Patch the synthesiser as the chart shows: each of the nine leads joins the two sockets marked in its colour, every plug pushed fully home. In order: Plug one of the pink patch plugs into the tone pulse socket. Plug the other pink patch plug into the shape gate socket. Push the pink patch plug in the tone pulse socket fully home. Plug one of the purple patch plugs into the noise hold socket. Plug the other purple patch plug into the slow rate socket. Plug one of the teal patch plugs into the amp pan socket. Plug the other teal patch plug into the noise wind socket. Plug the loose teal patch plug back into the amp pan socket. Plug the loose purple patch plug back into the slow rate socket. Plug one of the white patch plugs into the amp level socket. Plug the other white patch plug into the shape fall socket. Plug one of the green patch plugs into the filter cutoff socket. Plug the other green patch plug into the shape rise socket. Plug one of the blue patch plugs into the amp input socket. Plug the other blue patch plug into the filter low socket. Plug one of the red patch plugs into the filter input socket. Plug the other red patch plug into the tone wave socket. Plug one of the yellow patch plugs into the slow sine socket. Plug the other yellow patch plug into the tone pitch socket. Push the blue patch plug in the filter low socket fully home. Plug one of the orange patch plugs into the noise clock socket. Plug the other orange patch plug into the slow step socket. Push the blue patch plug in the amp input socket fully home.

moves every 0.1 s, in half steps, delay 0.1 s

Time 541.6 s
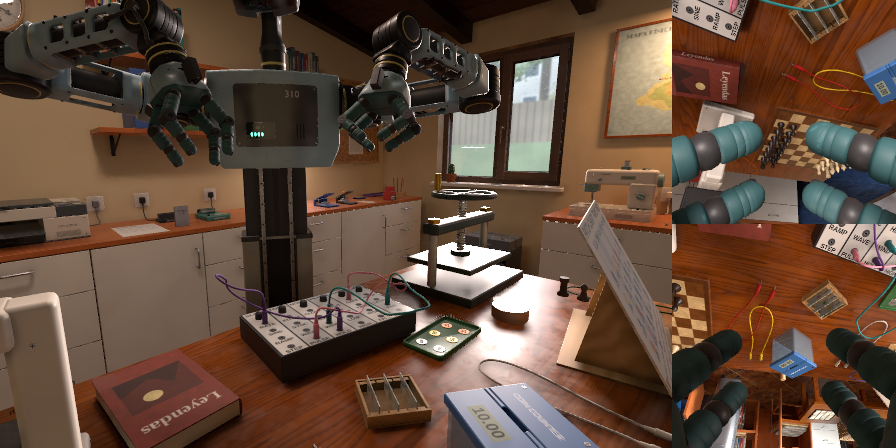C510 R453499389536590475556500583047t518468631i519532631m481532631r481468631e360460425 L519499404478590462586500450020t519518609i519482609m481482609r481518609e587463474

L588582470530444497500
L596588468534440497500
L598592468534438495500
L598592468534438495500
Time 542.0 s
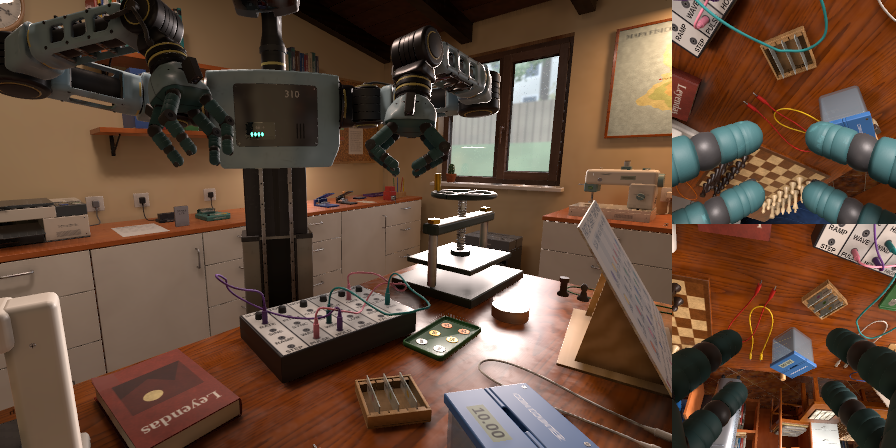C510 R453499389536590475556500583047t518468631i519532631m481532631r481468631e360460425 L533512399488596473597506478020t519518609i519482609m481482609r481518609e587466474

L598592468534436495500
L596592468532438495500
L588596470530442495500
L576602475526452494500
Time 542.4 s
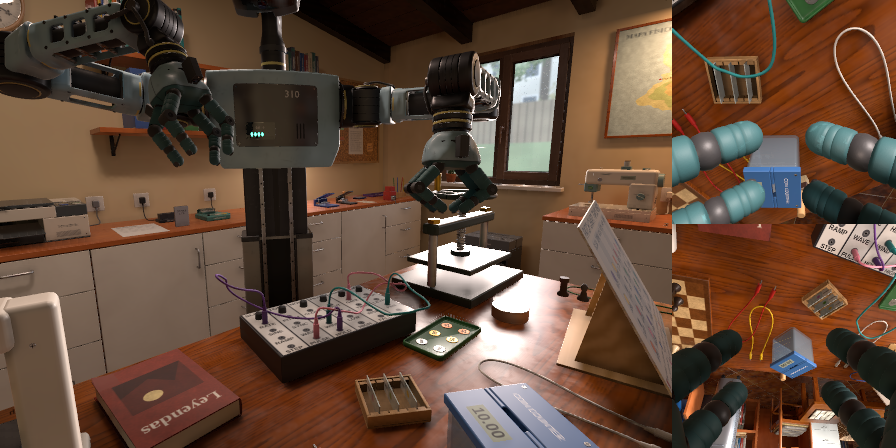C510 R453499389536590475556500583047t518468631i519532631m481532631r481468631e360460425 L549528393497599490599505515020t519518609i519482609m481482609r481518609e585470469

L553614483518466494500e475532462
L527626492e477538470
L510634499502492498500
L502634504
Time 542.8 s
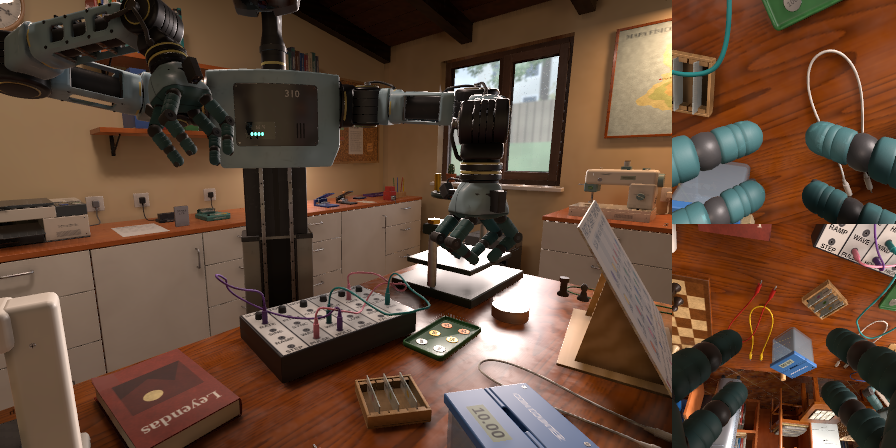C510 R453499389536590475556500583047t518468631i519532631m481532631r481468631e360459425 L558547390500600501594500533020t519518609i519482609m481482609r481518609e581476462

L500616504
L498592504
L498556502
hold
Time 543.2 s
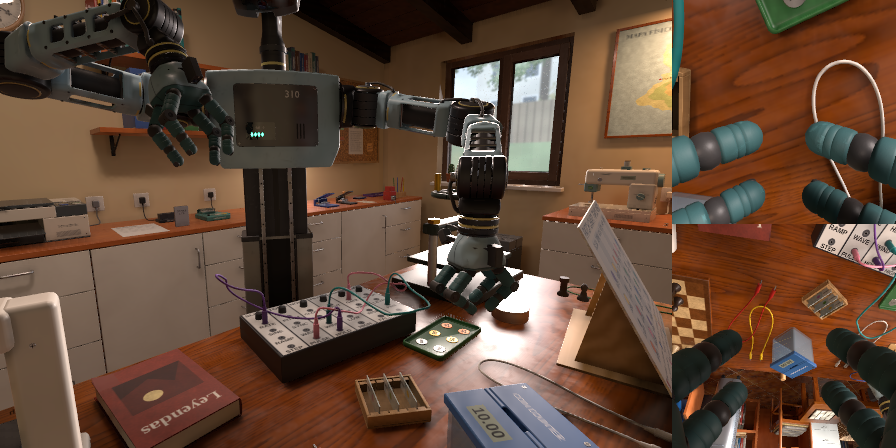C510 R453499389536590475556500583047t518468631i519532631m481532631r481468631e360460425 L558566391500600501594500534020t519518609i519482609m481482609r481518609e577483460

hold
hold
hold
hold
hold
